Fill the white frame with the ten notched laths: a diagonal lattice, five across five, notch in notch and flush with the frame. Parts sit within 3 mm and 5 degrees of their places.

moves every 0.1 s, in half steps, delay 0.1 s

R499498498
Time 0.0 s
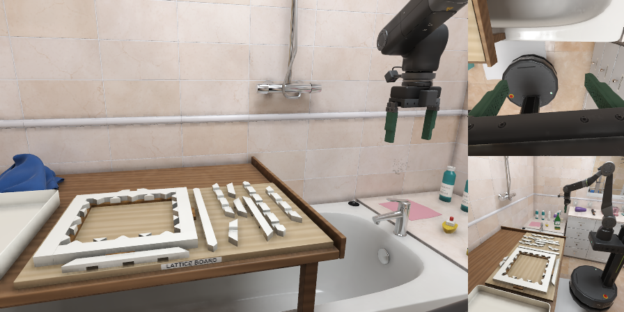C515 R609539433500600500594500533110e595434353

B503502500
B511509500
B522517500
B532525499
B539531499
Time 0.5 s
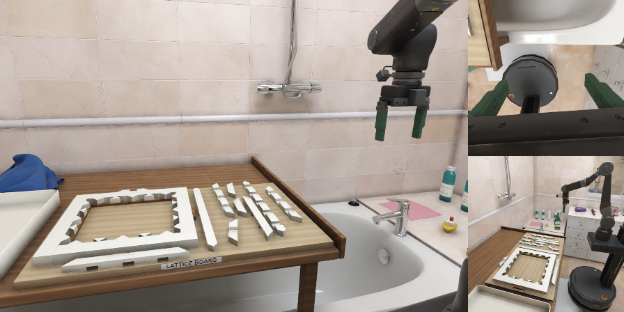C515 R600538438500600500594500533110e585434359

B544535499
B547536500
B547536500
B544534499
B538530499
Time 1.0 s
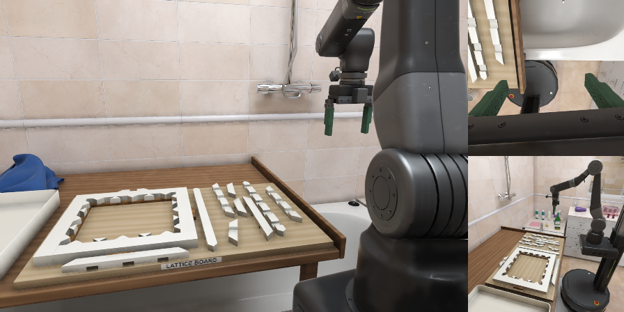C515 R573539456500600500595500533110e559434377

B530524500
B521517500
B511509500
hold
hold
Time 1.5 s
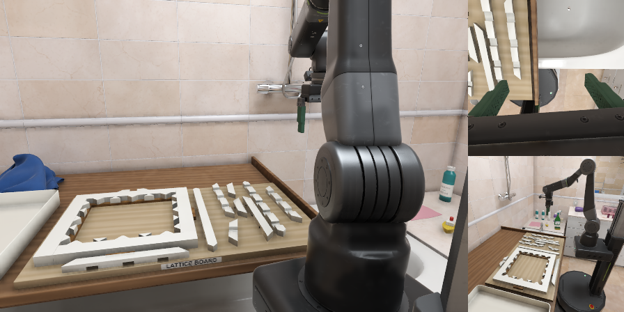C515 R562538463500600500595500533110e548434383

R502500499
hold
hold
hold
R496498495
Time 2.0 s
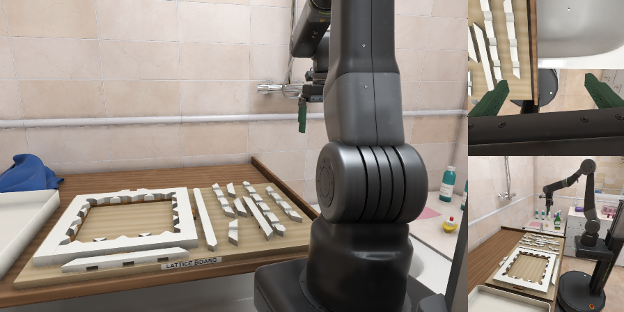C515 R563539463500600500595500533110e548434384

R480490478
R458478457
R435466434503502500500
R420462418
R413460413
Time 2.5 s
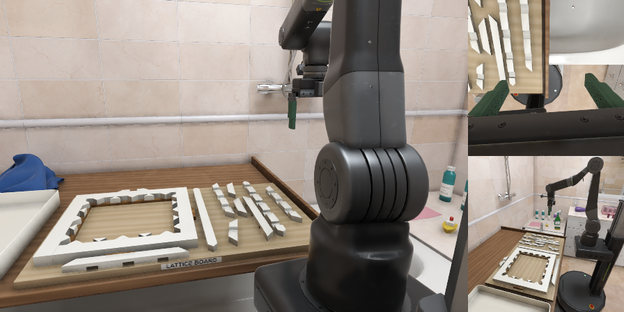C515 R549532449500600501595499532110e546430367

R413458413501502502500
R415458415
R413458413
R412460414500502503500
R415460415
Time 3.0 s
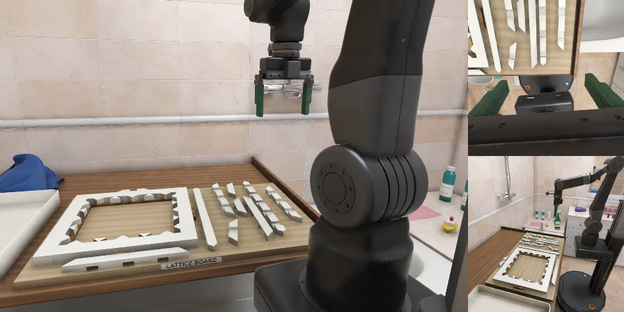C515 R525521426500600503595499530110e554429342

R415458415
R418460419500502503500
R441472445
R474488477498500501500
hold
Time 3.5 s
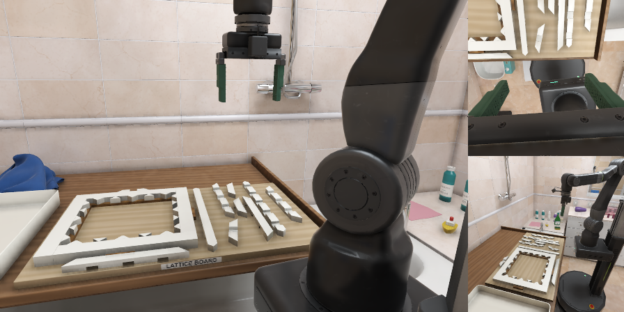C515 R508513408500600504596499529110e565431337

hold
hold
hold
R511522517500500500460
R523548535500500500460
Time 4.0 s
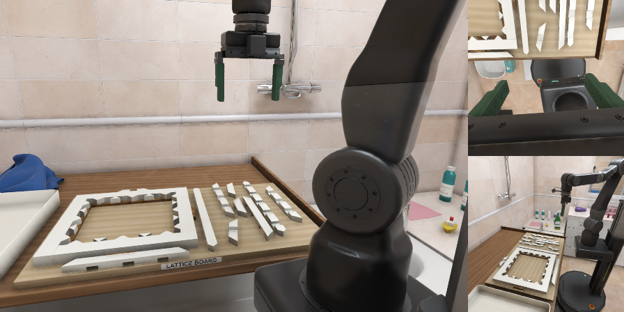C515 R509515410499600503596500529110e564431338

R535572554500502500460
R544588565500502500500
R547594570499502498500
R549594571499502498460
R549596571500502500462
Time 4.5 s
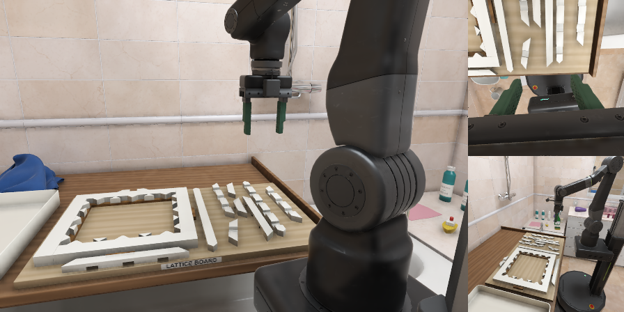C515 R521538427499600501596501528049e547429354

R549596571502502499500
R550596570500502497500
R549596568
R545598566502502499500
R543598560502502499500
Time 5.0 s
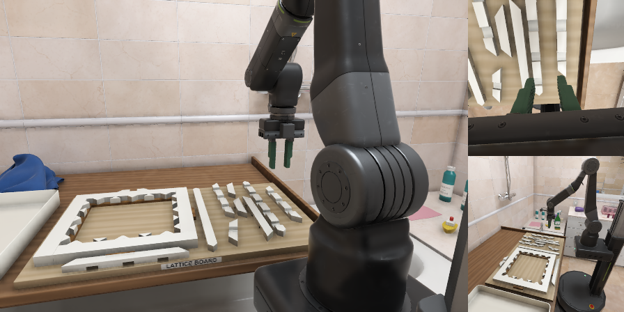C515 R534565447500600500596500526032e537436387

R534590547500502500500
R525578534
R515562522
R507546512
R502534503
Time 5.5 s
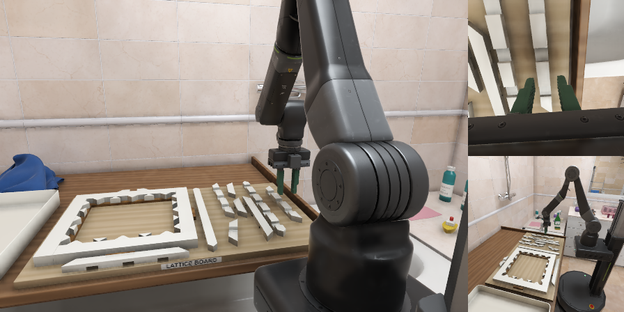C515 R540586455499600499597501525032e535447409

R502524499
R500512497
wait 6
R500498497
hold
hold
R495508494
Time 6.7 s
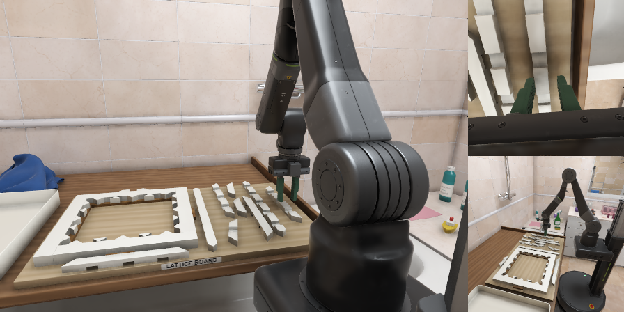C515 R540589455500600500597500525032e534449412

R491518489500502500500
R494524489
R499524496
R502516499
R502506499
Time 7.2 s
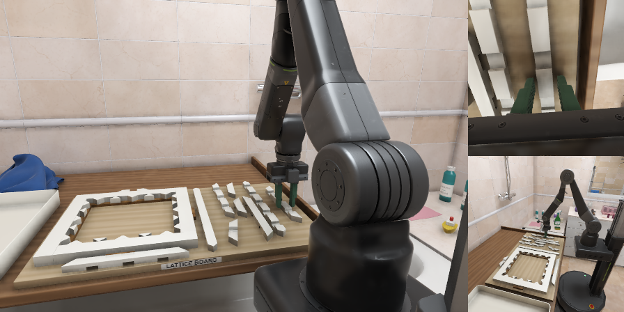C515 R539595454500600500597500525032e532452416

R500500497
R500500497502500499468
hold
hold
R499498498
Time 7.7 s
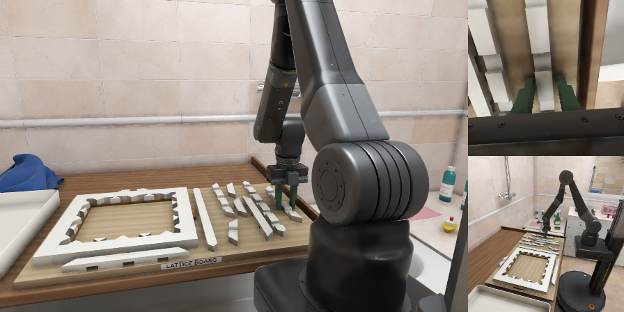C515 R539595454500600500597500525032e532452416

hold
hold
hold
hold
R499470498500498500500
R491446495500492500500
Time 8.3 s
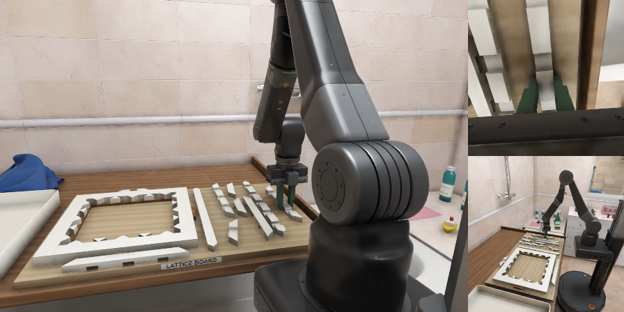C515 R539593454500600500597500525021e532450414

R452450484500472500500
R412468476500450500500
R399482473500438500500
R406492475498436501500
R415498476498434501500
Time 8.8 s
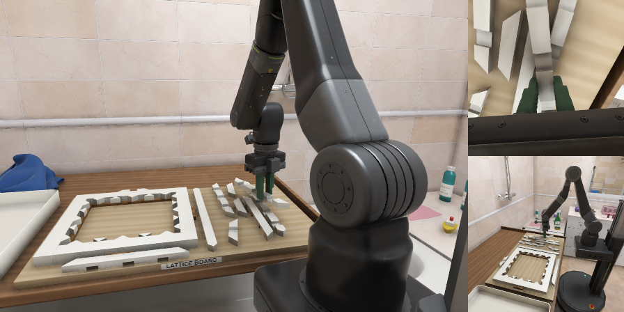C515 R518585448501600500576499565021e522445403

R419500478498432501500
R424500478501434502500
R428500480501434502500
R428498480498434501500
R428498480498434501500
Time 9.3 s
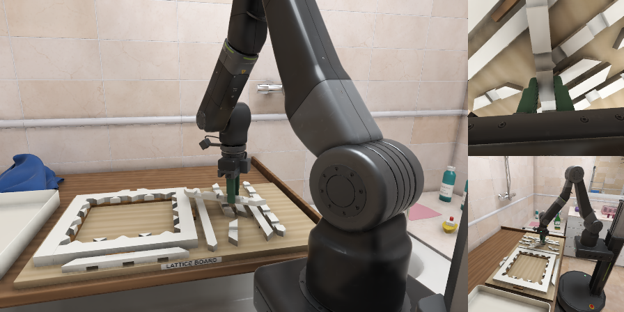C515 R496585443501600500520500598021e511447398

R428498480500434500500
R428498480501434502500
R427500479500434503500
R424498478498434501500
R419498478498434501500
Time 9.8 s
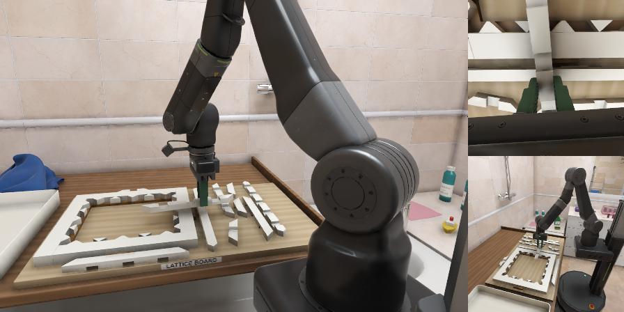C515 R475585437501600500457500590021e501449393

R416500477501436502500
R420502477501444502500
R427502479498454501500
R442504485498466501500
R457506488501478502500
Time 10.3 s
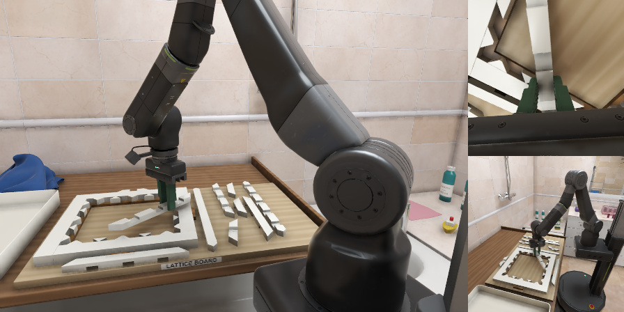C515 R454586432501600500419501559021e491454389

R475508491501486502500
R488510494498492501500
R496508498498496501500
hold
R502498499
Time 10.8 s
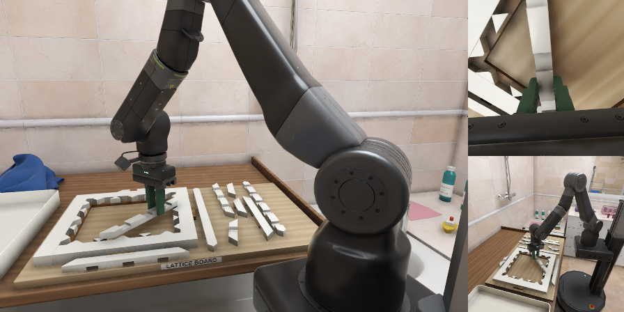C515 R450588431500600500415500552021e488456389

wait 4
R504496499
hold
hold
hold
R502504499
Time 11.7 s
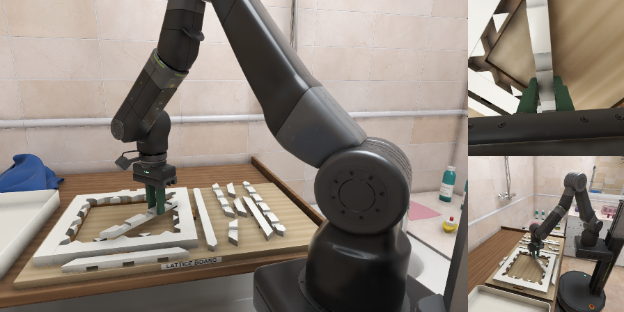C515 R450588431500600500415500553021e488456389

R500510500
R498508501
R500504503
R502504503
R504502502
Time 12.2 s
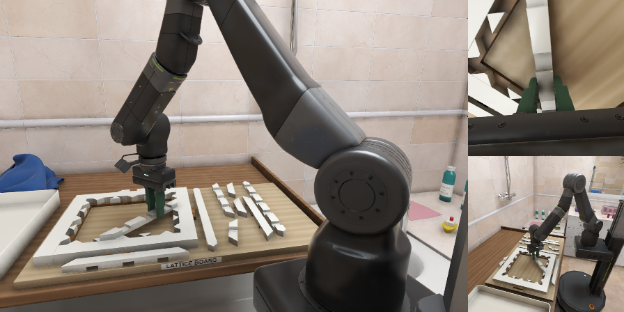C515 R449590431500600499415500553021e486457390

R506502501
R506504498
R504508499500500500500
R503512498
R503512498
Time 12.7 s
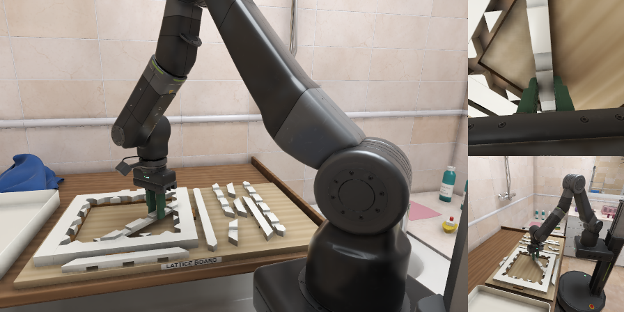C515 R449592431500600500415500552021e485458390

R502508499
hold
hold
R502500499500500500511
hold
hold
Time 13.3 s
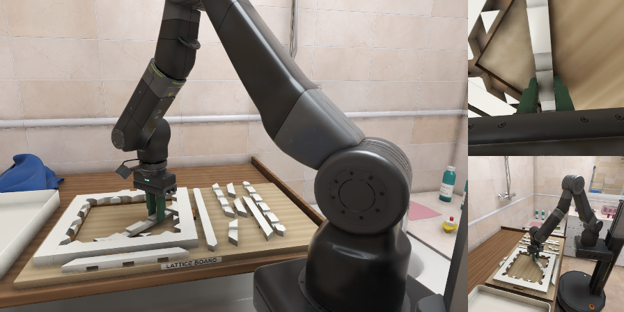C515 R449593431500600500415500553022e485459391

hold
hold
hold
R506486498
R510462497500498500500
R535452490500490500500
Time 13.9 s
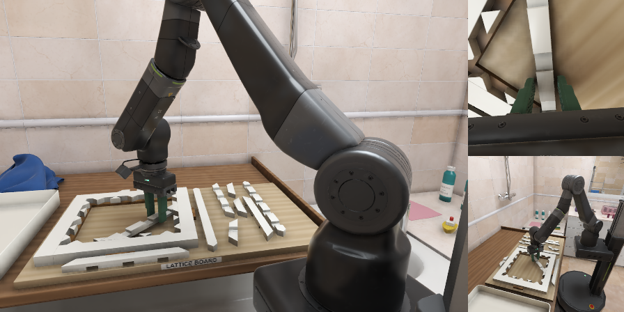C515 R450591431500600500415500552032e487457389

R577462478500480500500
R606476470500470500500
R615488468500462500500
R615496468500460500500
R613500469500462500500
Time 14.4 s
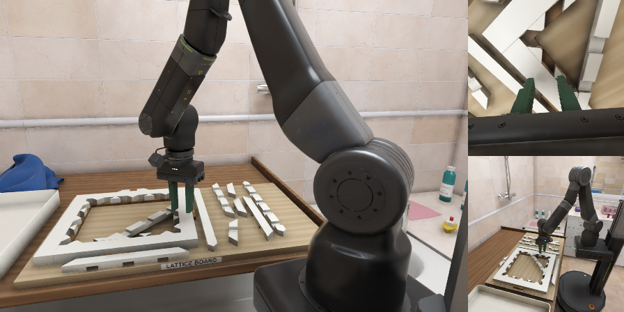C515 R474584424500600500404500528032e503445385

R602502470500466500500
R584504474502474499500
R565506482502482499500
R548508487499488498500
R534512491499492498500
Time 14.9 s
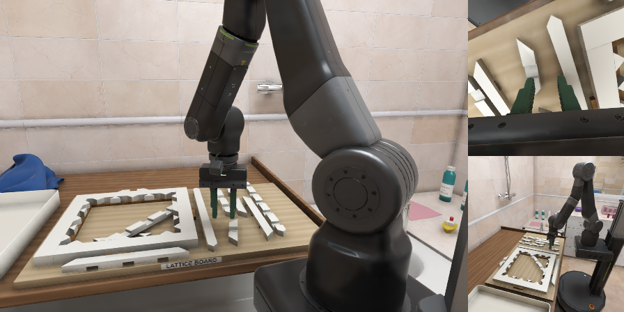C515 R497585418500600500400500503032e511441385

R518516494
R508514497
hold
hold
hold
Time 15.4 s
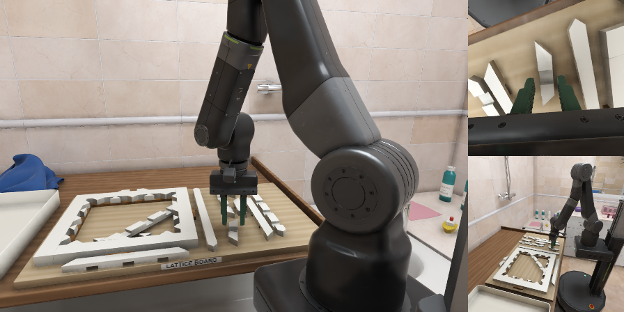C515 R501588417500600500400500500032e510442387

R502510499
R503522498
R502528499500498500500
R502528499
R500518500501500502500
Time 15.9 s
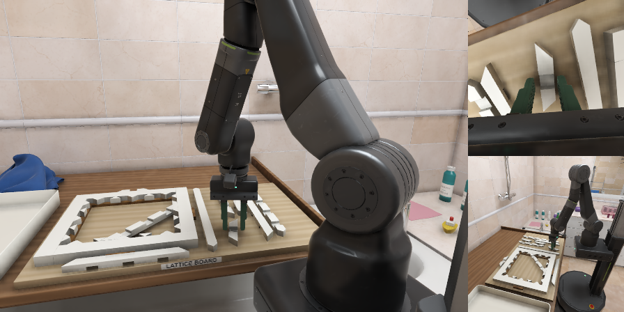C515 R501593417500600500400500499032e505446391

R502508499
R502502499
hold
R502498499500500500468
hold
hold
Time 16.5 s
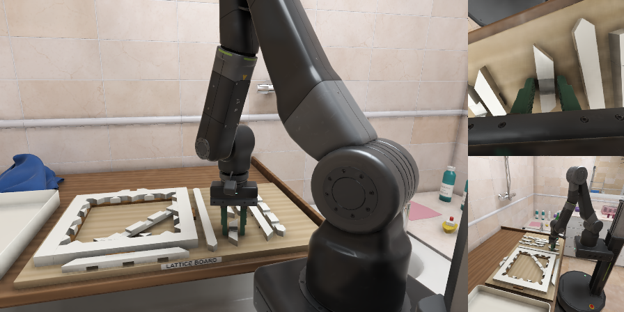C515 R501595417500600500400500500032e504447392

hold
hold
hold
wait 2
R500474500
R491450502500502500500
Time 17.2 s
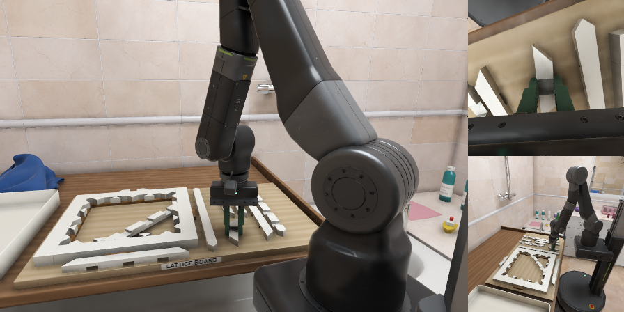C515 R501593417500600500400500500021e506446390

R456450515500506500500
R416464529500510500500
R393482536500512500500
R387494538500516500500
R387498538498518501500
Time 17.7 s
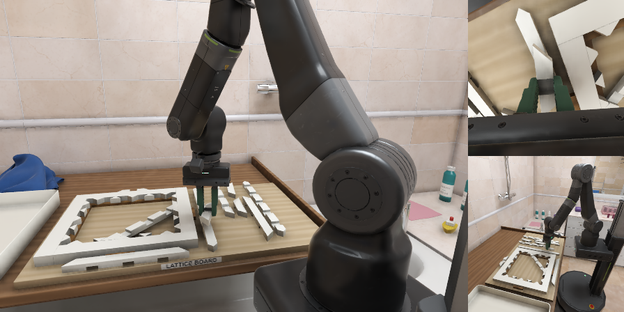C515 R478585424501600500401501510021e502445386

R389498540500520503500
R389498540501520502500
R389498537500520500500
R389500537500522500500
R390500539501522502500
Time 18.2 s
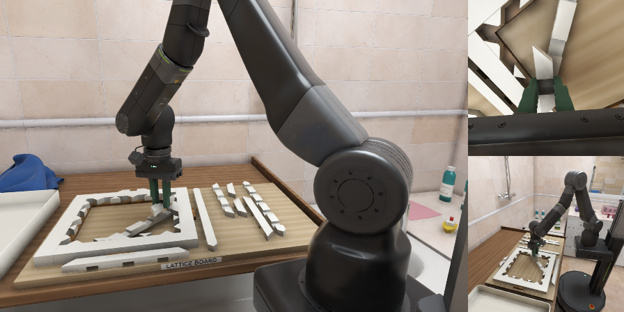C515 R446585435501600500405501530021e487457390

R390498539500520503500
R389498537500520503500
R392498537501518502500
R396498536501516502500
R411500530501514502500
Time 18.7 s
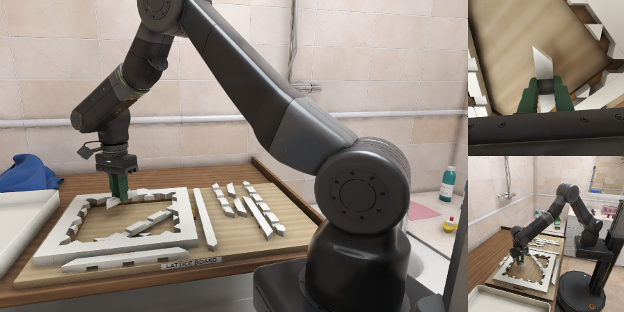C515 R415585446501600500412501547021e472474395

R429502523501510502500
R448504518
R463506514500504503500
R476510509
R488510504500502500500
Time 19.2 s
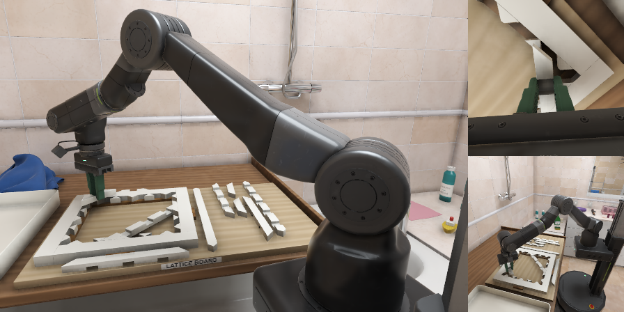C515 R401587451500600500415500552021e465486397

R496506501
hold
hold
hold
R501502502
R501506502
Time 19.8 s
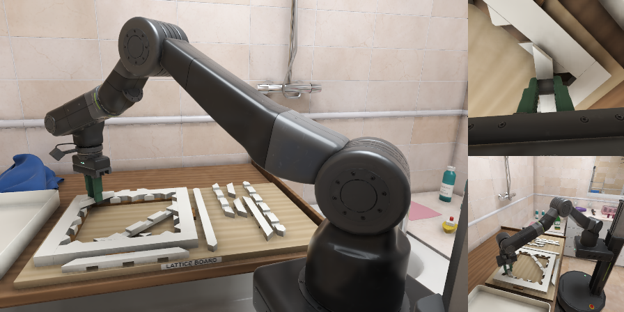C515 R400588451500600500415500552021e464488398

R503506500
R506502498
R506502498
R504502502
R502502503500500500500
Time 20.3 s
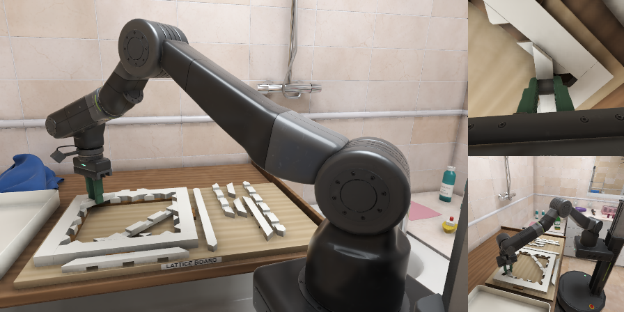C515 R400590451500600500415500552021e464489398

R501502502
R500506500
R500512497
R502512499
R502506499
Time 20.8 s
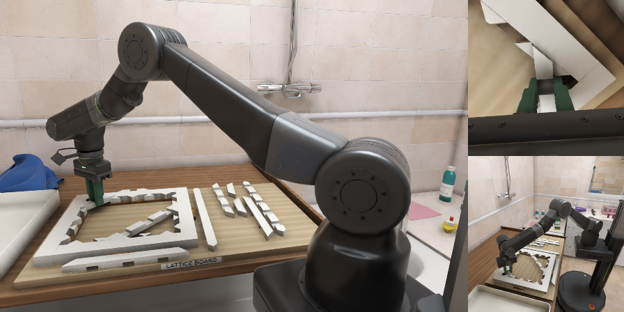C515 R400593451500600500415500552021e463490398

R502502499
hold
hold
R502498499500500500510
hold
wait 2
